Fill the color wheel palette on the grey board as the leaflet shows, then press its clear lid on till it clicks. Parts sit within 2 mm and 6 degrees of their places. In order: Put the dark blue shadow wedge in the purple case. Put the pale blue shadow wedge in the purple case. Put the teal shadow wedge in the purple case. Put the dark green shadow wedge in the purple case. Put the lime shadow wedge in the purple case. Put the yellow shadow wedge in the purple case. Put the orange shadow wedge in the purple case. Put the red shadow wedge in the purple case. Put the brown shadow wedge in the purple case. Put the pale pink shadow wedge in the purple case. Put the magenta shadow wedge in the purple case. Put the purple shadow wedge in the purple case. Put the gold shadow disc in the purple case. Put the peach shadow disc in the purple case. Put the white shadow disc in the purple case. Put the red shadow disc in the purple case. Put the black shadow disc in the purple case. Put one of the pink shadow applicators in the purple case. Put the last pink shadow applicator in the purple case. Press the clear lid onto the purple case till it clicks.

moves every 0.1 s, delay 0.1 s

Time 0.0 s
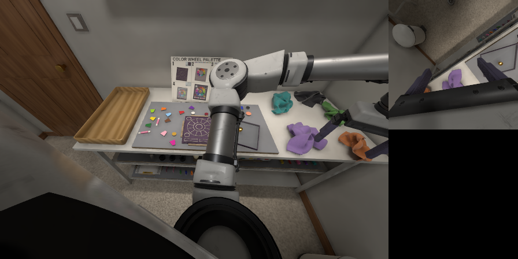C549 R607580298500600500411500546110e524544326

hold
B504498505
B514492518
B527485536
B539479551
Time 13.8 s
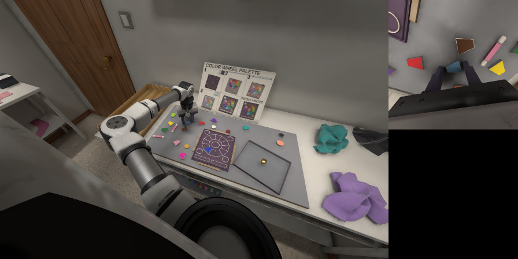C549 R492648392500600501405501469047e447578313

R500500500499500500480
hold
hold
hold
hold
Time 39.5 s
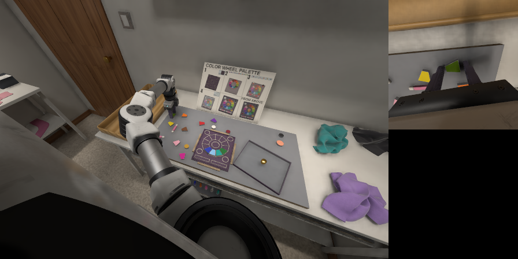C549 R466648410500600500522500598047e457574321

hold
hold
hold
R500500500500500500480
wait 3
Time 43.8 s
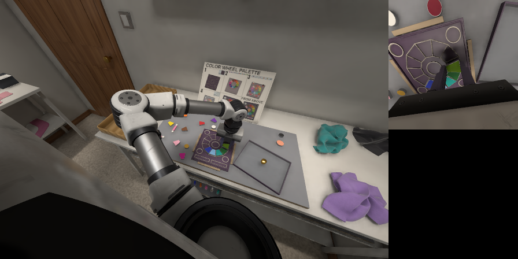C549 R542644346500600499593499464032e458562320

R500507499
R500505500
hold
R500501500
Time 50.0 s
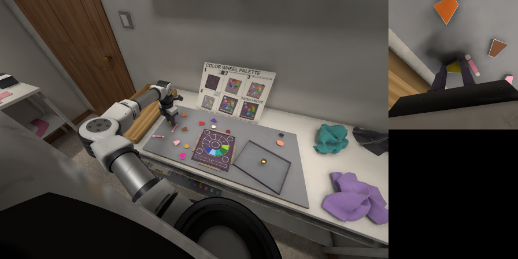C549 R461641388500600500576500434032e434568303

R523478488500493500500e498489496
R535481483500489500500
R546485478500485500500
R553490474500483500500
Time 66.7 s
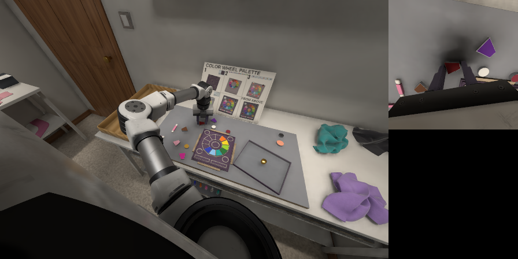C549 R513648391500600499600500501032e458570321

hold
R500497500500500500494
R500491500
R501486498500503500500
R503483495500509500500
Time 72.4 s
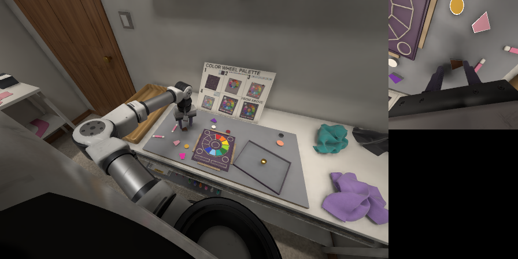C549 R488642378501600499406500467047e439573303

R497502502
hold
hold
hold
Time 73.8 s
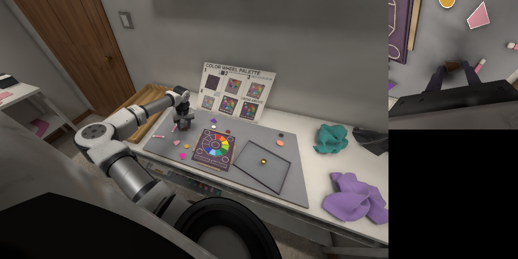C549 R487647379501600500405501470047e438575303

hold
R500501500
hold
hold
R500501500499500500480
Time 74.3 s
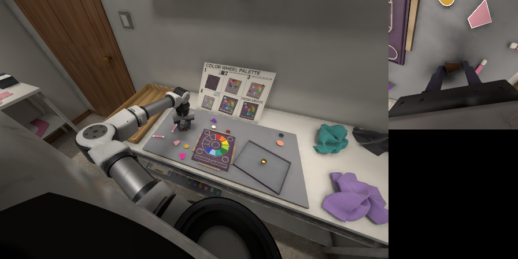C549 R487648379501600500405501470047e438576303

hold
R500500500
hold
hold
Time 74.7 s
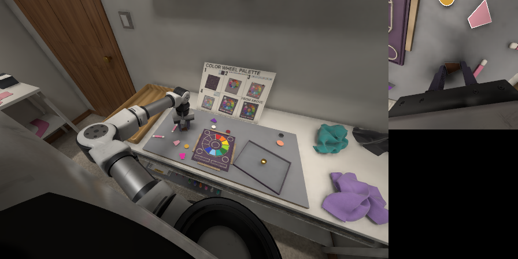C549 R487648379501600499405500470033e438576303

hold
R500497500
R500491500500500500494
R503485499500497500500
R509482496500491500500
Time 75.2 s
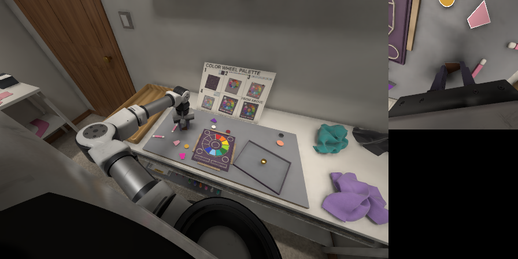C549 R487647379501600499405500470032e438575303

R517483493500483501500
R527487490500473500500e505492505
R535492487500465500500e507496508
R540495485500460500500
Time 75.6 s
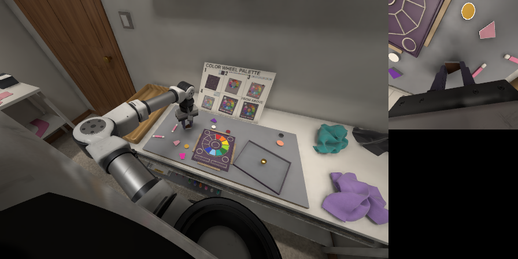C549 R495640375500600500418500443032e440571305

R543497484500457500500
R544499484500456500500
R542501484500457500500
R539502485500460500500
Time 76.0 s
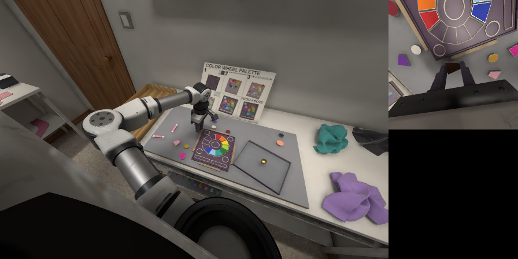C549 R513639369499600500466500406032e446568311

R533504488500466499500
R525507491500474499500
R516508494500483500500
R510506496500490500500
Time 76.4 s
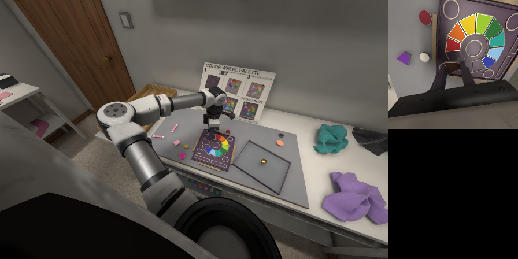C549 R525641364500600500510500401032e451568316

R505503498500495500500
hold
hold
hold
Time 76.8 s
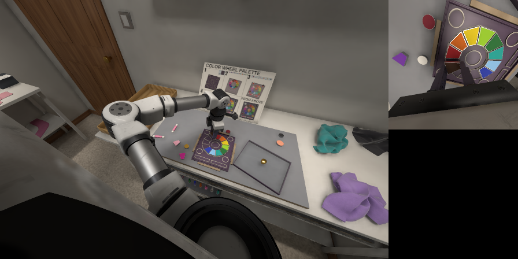C549 R527642363499600500516500401032e452568316

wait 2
R500504500
R500508500
R500509500
R500508500
R500506500
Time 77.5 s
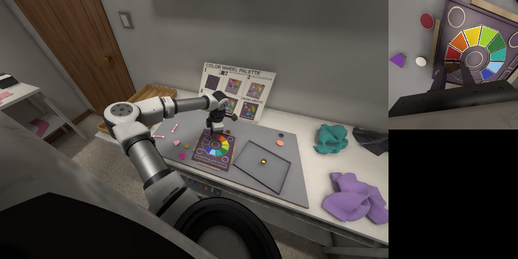C549 R527645363499600500516500401032e452569317

R500505500
hold
R500502500
hold
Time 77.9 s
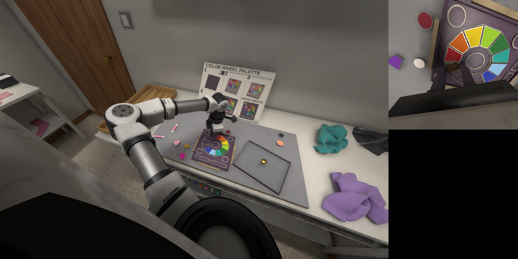C549 R527647363500600500516500401032e452570317

hold
R500501500500500500510
R500501500500500500508
hold
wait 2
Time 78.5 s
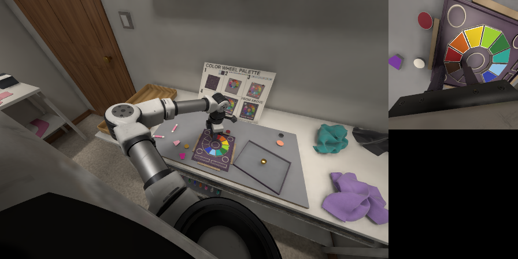C549 R527647363500600500516500401041e452570317

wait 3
R500494500500500500507
R499487499500499500500
R494483499500493500500
R487483498500485500500
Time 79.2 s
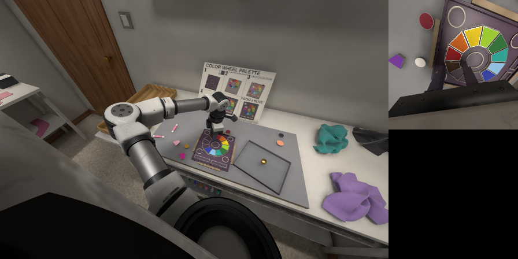C549 R523641360500600500515500401040e446566314

R477487496500474500500
R469491494500464500500
R462495493500456500500
R459498493500452500500
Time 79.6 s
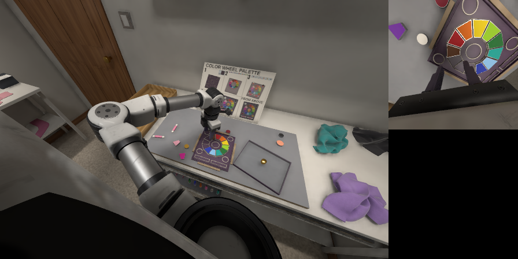C549 R519639362499600500550500413047e446565310

R457499492500450500500
R456500491500449500500
R456500492500449500500
R457501492500450500500
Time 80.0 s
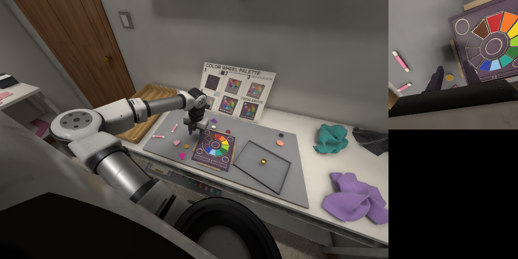C549 R499638358500600500597500476047e435560294

R460503493500453500500e485497472
R464505493500458500500
R471508495500467500500
R479510496500475500500
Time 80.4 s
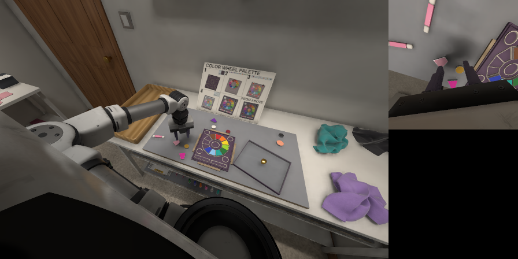C549 R483640355500600500592500540047e430559284

R487508498500485500500
R493505499500492501500
hold
hold
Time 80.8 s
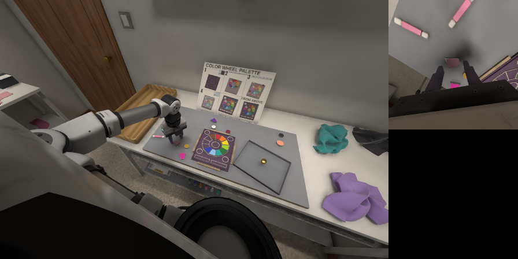C549 R478642354500600500582500557047e429559282

R500500500
hold
hold
R501505500
R501509500
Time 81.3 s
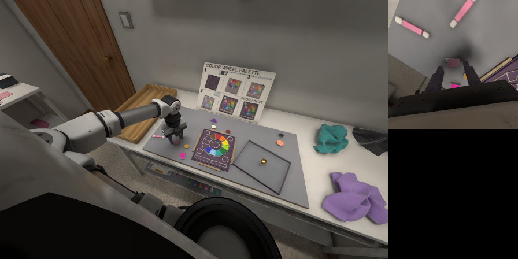C549 R478643354500600500582500557047e429559282

R501511500
R501510501
R501508501
R500505500
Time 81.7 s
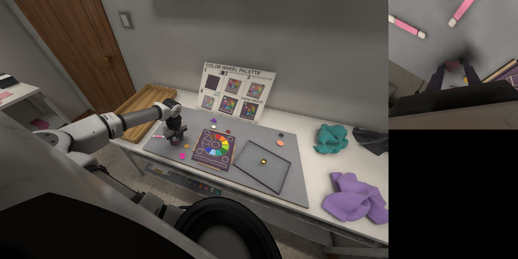C549 R478647354500600500582500557047e429561284

R499503500
hold
hold
hold
R500500500500500499480
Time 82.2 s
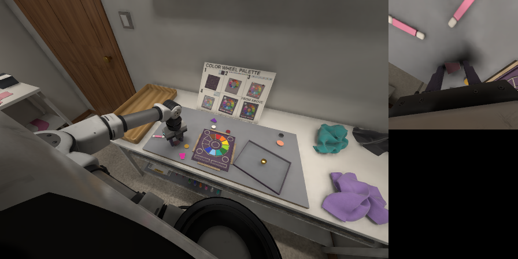C549 R478648354500600500582500557047e429562284

hold
R500500500500500500500
hold
hold
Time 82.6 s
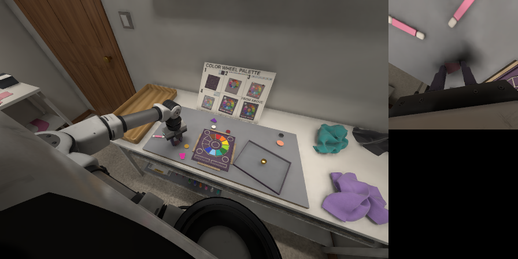C549 R478648354500600500582500557032e429562283

hold
R500497500
R500491500500500500494
R503485500500503500500
R509482501500509500500
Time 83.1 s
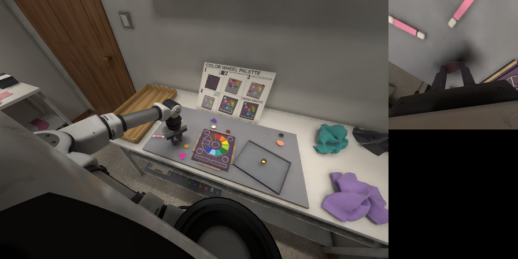C549 R478646354500600500582500557032e429560283

R519483502500518500500
R530487504500528500500
R538492506500537500500
R543496507500542500500
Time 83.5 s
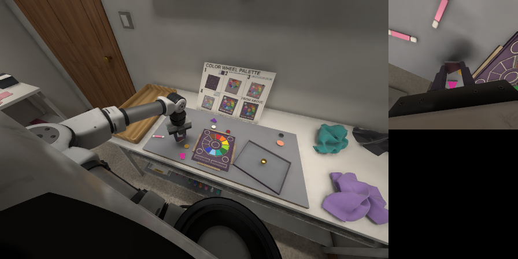C549 R485640355500600500594500535032e431558286

R546498507500545500500
R547499507500546500500
R545500507500544500500
R541502506500540500500
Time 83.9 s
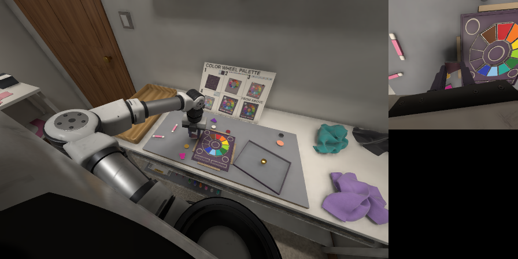C549 R504639358500600500596500472032e438560299

R535504504500534499500e517511523
R527507503500527499500e514511518
R518508503500518500500e510509513
R510506502500510500500
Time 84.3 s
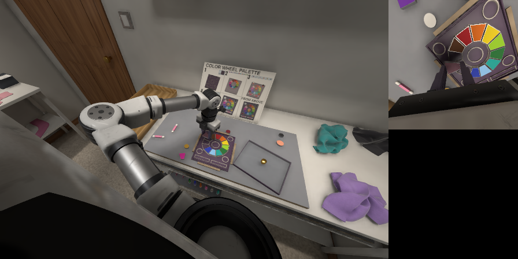C549 R519640360500600500571500429032e445564309

R505503500500504500500
hold
R500500500
hold
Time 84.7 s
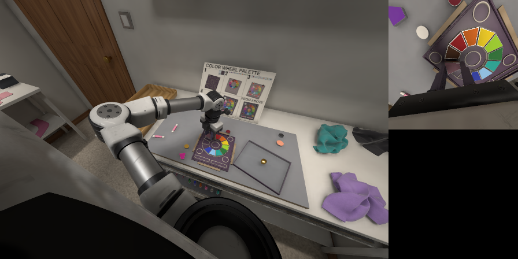C549 R522642360500600500564500423032e447566312

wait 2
R500504500
R500508500
R499509500
R499508500
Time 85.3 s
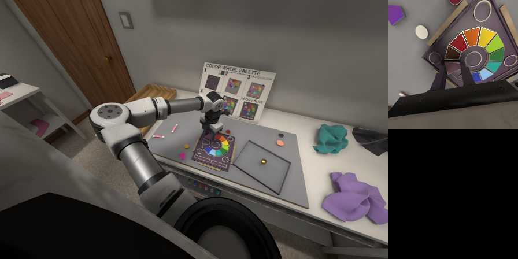C549 R522644361500600500564500423032e447567312

R499507500
R500505500
hold
R500501500
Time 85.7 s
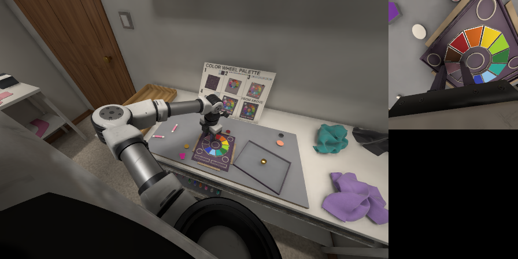C549 R521647361500600500564500423032e447568312

hold
hold
R500501500500500500510
R500501500500500500508
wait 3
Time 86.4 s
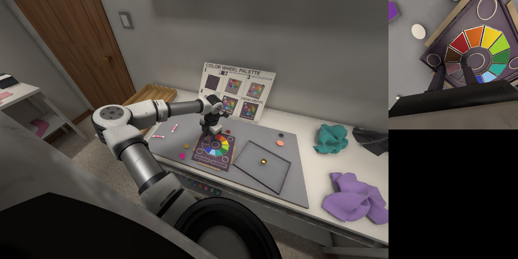C549 R521647361500600500564500423040e447568312

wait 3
R500494500500500500507
R499488499500501500500
R494484495500503500500
R486484489500507500500
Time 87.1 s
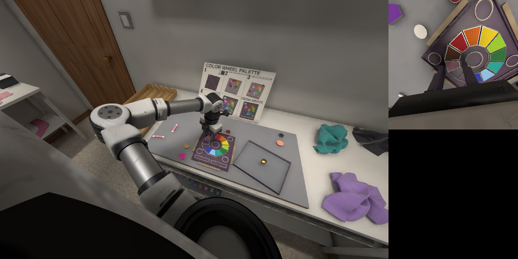C549 R520643360500600500563500422046e446566311

R475487481500512500500
R466492474500516500500
R458496468500519500500
R454499465500521500500
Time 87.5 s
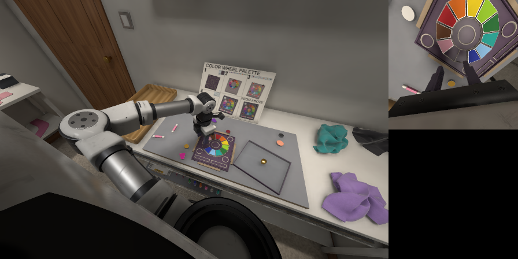C549 R510639351500600500548500412047e439563302

R456502465499521500500
R460504469499519500500
R468507475500515500500
R477509482500511500500
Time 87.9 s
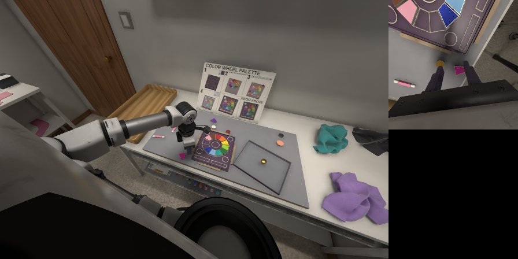C549 R492640338501600500521500402047e427563280

R486508489499507501500
R493505494499504501500
R497502498
hold
